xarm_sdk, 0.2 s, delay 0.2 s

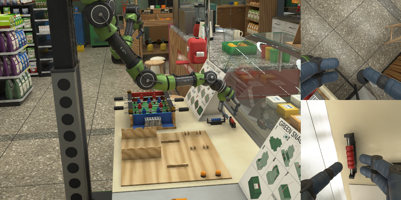R 734 -105 869, 24 -2 -97, -97 5 -24, 28, tips 0 -23 145, 12 22 146, -12 22 147. L 266 706 1168, -22 26 -94, 76 65 0, 36, tips 0 27 129, 12 -26 130, -12 -26 131. Base. Camera 191 -1918 1559, 6 95 -31, 100 -8 -4
right.set_servo_cartesian([734.5, -104.7, 869.1, -166.3, -0.1, -93.2])
right.set_gripper_position(189)
right.move_thumb(0.0, -22.8, 145.3)
right.move_index(11.5, 22.3, 146.4)
right.move_middle(-11.5, 22.4, 146.7)
left.set_servo_cartesian([266.1, 705.6, 1168.3, 179.8, -19.8, 130.6])
left.set_gripper_position(244)
left.move_thumb(0.0, 27.4, 129.2)
left.move_index(11.5, -25.8, 130.4)
left.move_middle(-11.5, -25.8, 130.7)
base.move(0.0, 0.0, 0.0)

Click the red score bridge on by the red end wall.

right.set_servo_cartesian([736.8, -105.3, 859.4, -165.8, -0.3, -93.2])
right.move_thumb(0.0, -22.5, 145.3)
right.move_index(11.5, 22.4, 146.4)
right.move_middle(-11.5, 22.0, 146.1)
left.set_servo_cartesian([265.8, 705.6, 1168.4, 179.8, -19.8, 130.6])
left.set_gripper_position(241)
left.move_thumb(0.0, 27.5, 129.1)
left.move_index(11.5, -25.9, 130.3)
left.move_middle(-11.5, -25.8, 130.0)
base.move(-0.2, 0.0, 0.0)
